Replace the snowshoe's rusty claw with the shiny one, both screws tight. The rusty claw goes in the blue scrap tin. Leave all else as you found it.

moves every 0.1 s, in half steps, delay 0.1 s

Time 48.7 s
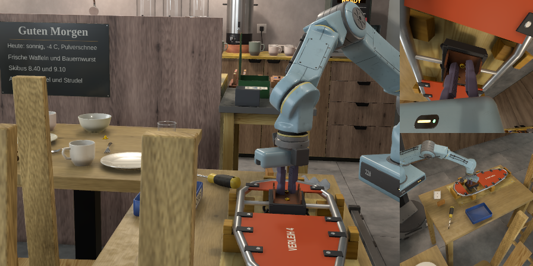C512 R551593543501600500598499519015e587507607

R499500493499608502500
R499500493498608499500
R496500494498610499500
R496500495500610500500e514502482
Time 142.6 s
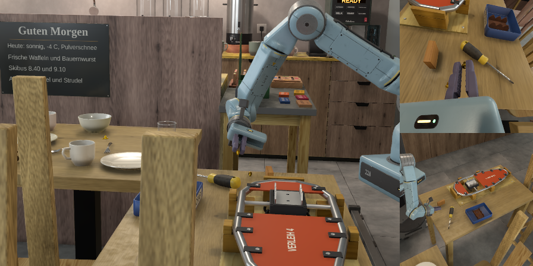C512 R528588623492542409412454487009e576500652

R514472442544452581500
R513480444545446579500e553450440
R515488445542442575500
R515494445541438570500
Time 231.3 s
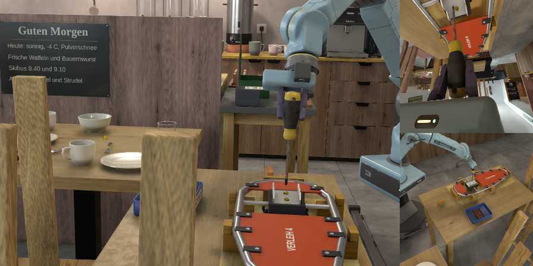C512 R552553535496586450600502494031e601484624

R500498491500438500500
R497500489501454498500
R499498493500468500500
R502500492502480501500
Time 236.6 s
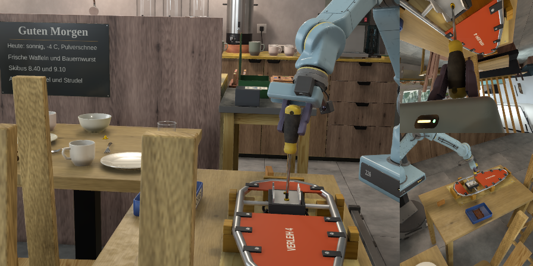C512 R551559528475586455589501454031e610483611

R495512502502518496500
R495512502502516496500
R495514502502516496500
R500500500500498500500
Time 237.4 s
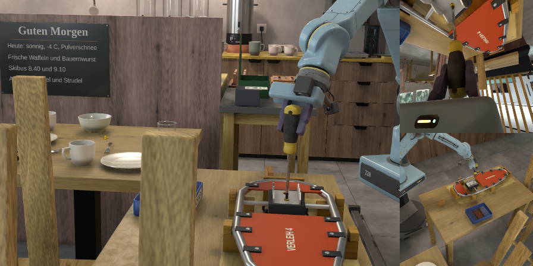C512 R551559528471586457584501446031e613483609

R500482500
R500464504502498501500
R493452528514496498500
R484454553531492496500
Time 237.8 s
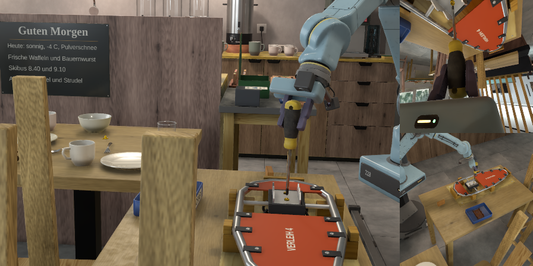C512 R551554529472587459585502447031e614482611

R473486583549484491500
R468524607565480491500
R462550622577476490500
R463560620583472491500
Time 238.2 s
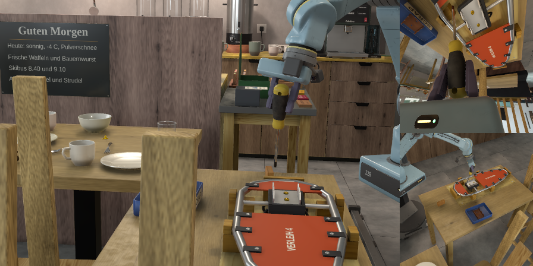C512 R545552545479597487590514458031e611483610

R462566620584466493500
R460568619583460495500
R460564619577452499500
R457560615568444499500
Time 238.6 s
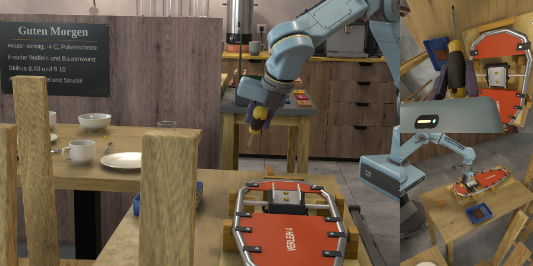C512 R537565571479589540597525495031e606493602

R456558608556440500500
R458564600550438499500
R463568586540440496500
R468568571530446493500
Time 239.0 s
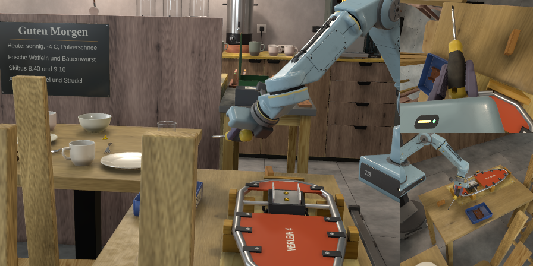C512 R526580597453564561585515551031e604496600

R477574558523454494500
R482582545518462496500
R486580536511476497500
R489578530505488498500
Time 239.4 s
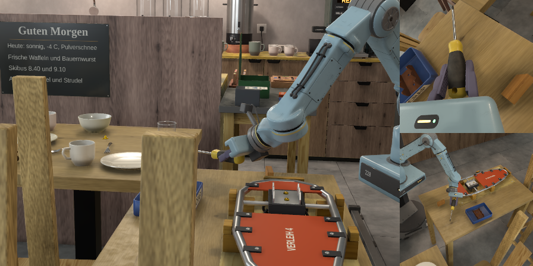C512 R521594607438557554567502575031e601501597

R493560519
R496542512
R499526506
R499516502
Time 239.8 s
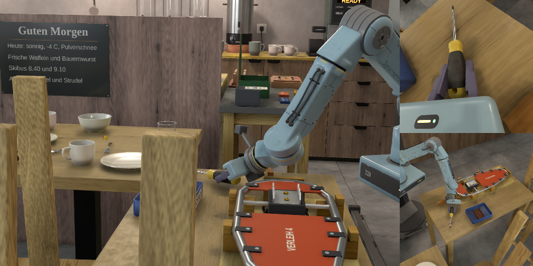C512 R519608612436556552563500578031e596511594

hold
hold
hold
R500500500500500500519
hold
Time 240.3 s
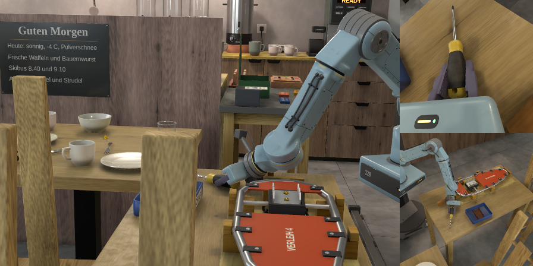C512 R519609613436556552563500578031e595511593

hold
hold
hold
hold
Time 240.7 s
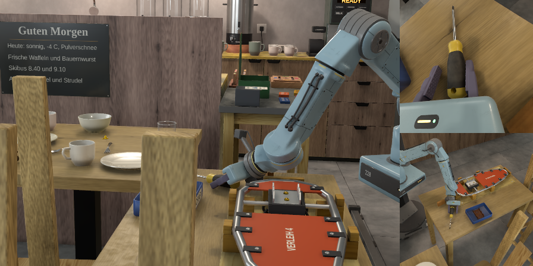C512 R519609613436556552563500578050e595511593

R502500501
hold
R506474501
R517430497
R526400493
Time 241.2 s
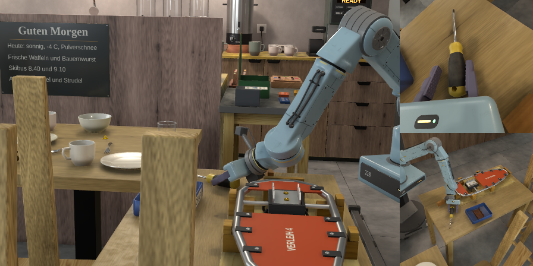C512 R520605613436556552563500578050e596510594

R527398487
R522410487
R517428489
R512450490
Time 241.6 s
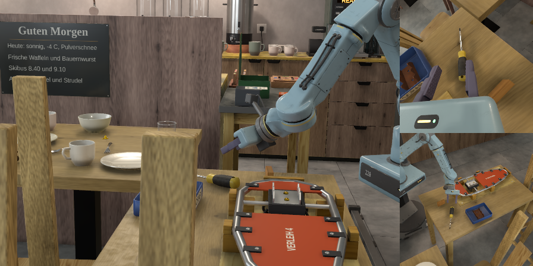C512 R526582610435556551562500578050e609491602

R507470495
R504484497
hold
hold
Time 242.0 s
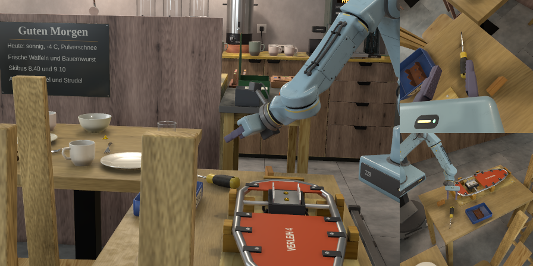C512 R527578609436556552562500578050e611488603

hold
hold
hold
hold
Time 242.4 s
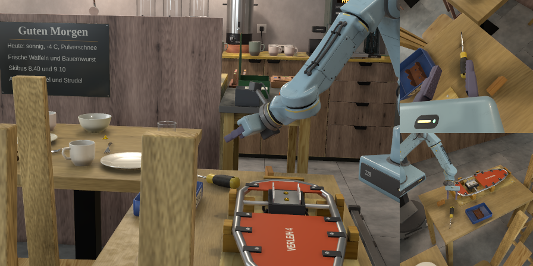C512 R527578609436556552563500578050e611488603

hold
hold
hold
hold
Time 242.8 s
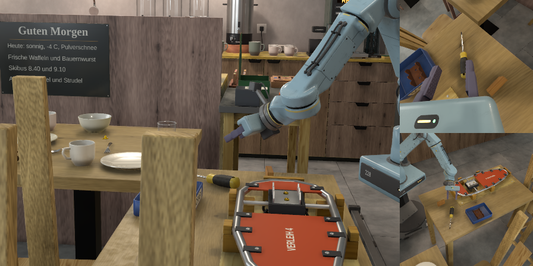C512 R527578609436556552563500578050e611488603

done
